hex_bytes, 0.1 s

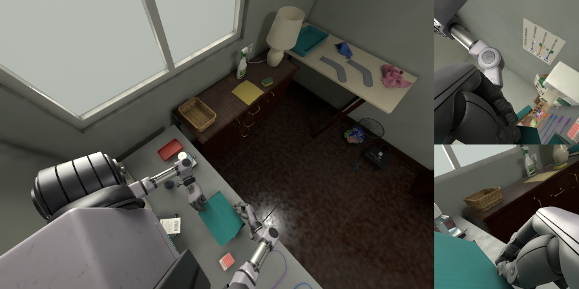R 101 918 4, -80 54 25, 25 -8 96, 0, tips 16 47 122, 21 55 127, 5 48 124, -12 41 59, -27 39 54. L -76 814 -1, 55 59 -60, -9 75 66, 3, tips 16 -35 124, 21 -52 125, 5 -54 126, -12 -43 56, -28 -40 51. Base. Camera 1011, 0 91 40, 100 0 0

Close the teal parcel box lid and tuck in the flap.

800800800800800800FFF7F47A981980D82980E80083280E8008008008008008008048068047EA7D7818FFF800800800800800800800800800800800800800800800800800800
